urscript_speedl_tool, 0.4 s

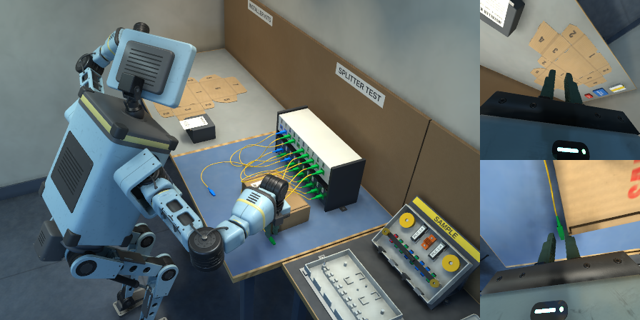R 111 1107 1038, 0 100 1, 90 -1 44, 19. L -369 874 1838, 24 92 31, -79 0 61, 19. Base. Camera 1149, 0 61 80, 100 0 0

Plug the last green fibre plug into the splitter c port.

speedl(in_tool([0.002, 0.003, 0.065, -0.01, -0.02, 0.00]), a=5) # right
rq_move(212) # right
speedl(in_tool([0.000, 0.000, 0.000, 0.00, 0.00, 0.00]), a=5) # left
rq_move(212) # left
set_base([0.000, 0.000, 0.000])
